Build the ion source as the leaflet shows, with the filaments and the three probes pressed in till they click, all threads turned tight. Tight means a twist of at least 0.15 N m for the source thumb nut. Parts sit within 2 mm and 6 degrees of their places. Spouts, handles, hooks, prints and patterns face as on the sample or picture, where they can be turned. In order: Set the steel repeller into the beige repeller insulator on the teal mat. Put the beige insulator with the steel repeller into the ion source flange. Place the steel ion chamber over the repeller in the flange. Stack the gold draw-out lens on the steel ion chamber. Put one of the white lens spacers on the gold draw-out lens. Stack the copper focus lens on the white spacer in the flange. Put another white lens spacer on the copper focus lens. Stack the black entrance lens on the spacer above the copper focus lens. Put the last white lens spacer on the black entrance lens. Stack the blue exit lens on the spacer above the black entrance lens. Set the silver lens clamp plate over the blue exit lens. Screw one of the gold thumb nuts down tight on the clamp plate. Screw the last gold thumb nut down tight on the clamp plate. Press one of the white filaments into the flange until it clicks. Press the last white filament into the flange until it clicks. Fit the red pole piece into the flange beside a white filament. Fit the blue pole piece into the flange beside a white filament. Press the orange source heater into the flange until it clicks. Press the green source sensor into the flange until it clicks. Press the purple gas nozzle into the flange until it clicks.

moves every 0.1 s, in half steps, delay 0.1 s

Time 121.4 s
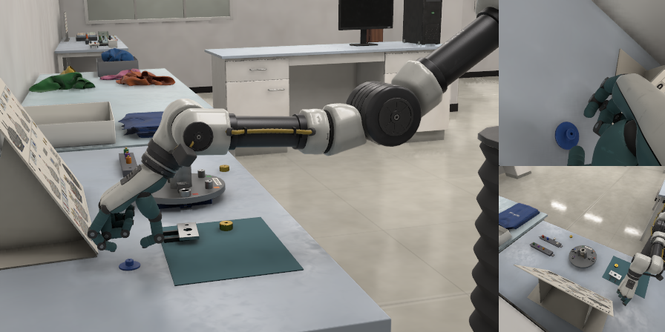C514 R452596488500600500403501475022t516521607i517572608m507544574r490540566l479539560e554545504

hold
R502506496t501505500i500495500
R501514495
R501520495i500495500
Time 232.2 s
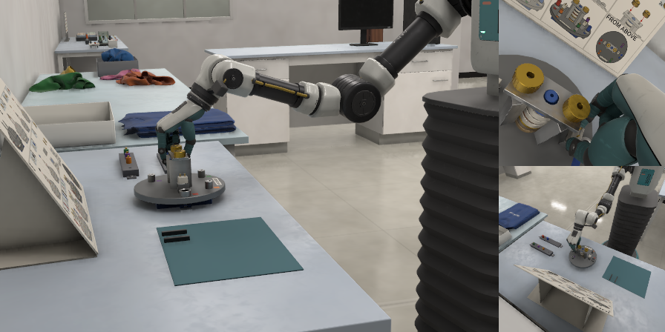C514 R459586592499600496403498477004t516534624i515561625m507545563r490543556l478542551e559556615

R503510498
R503498498
R503498498
R503498498
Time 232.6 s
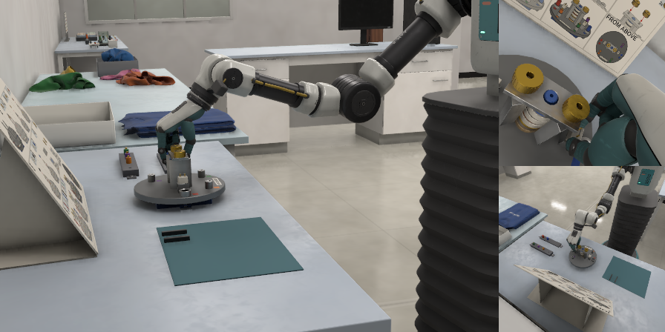C514 R459586592499600496403498477004t516534624i516561625m507545563r490543556l478542551e558556615

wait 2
R503496498t503532485i506468484m500500499r500501499l500500499
R503494498t502525490i505475489
R503492498t501517494i503482494
R503490498t500514496i502486496
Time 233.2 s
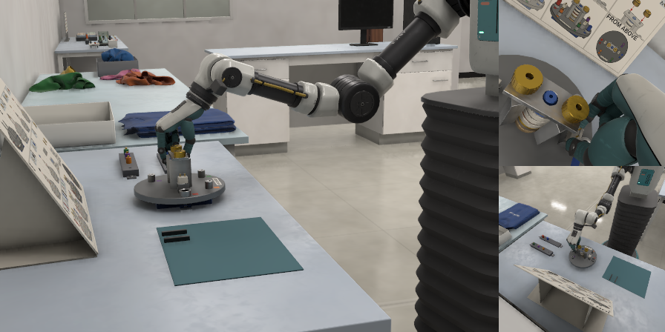C514 R458586592500600496403499477004t516534624i516561625m507545563r490543556l478542551e558556614

Rt500511497i502488497
Rt500509498i502490497
Rt500508498i501491497
Rt500507498i501492498m500500501r500499501l500500501
Rt500506498i501493498m500500502
Rt500503499i500496499m500500501
Rt500500501i500499500m500500499r500501499l500500499
Rt500498500i500502500
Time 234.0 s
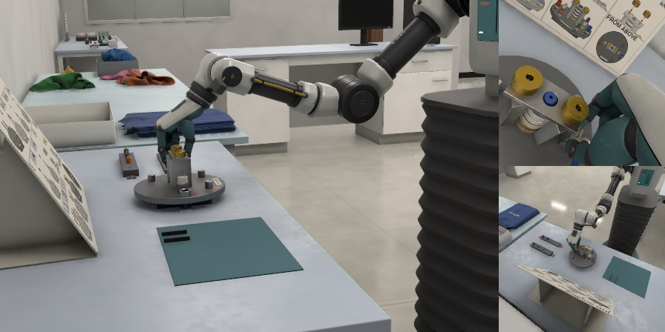C514 R459586592500600496403499477006t516532624i515563626m507545563r490543557l478542551e558556614

Rt500496500i500504500
Rt500492499i500507499m500500502r500499502l501499502
R503496501t500494500i500505500m500499507r500497505
Ri500502500m499499508r500499504l500499504
